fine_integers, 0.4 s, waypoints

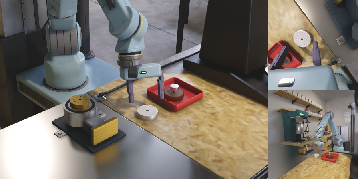R 534 -125 971, 30 -17 -94, -48 -88 0, 72. Camera 1244 -851 1597, -60 62 -51, 70 71 3
53434,-12534,97150,29166,-7367,5211,7200

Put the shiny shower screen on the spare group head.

54396,-12751,94005,29164,-7356,5211,7200
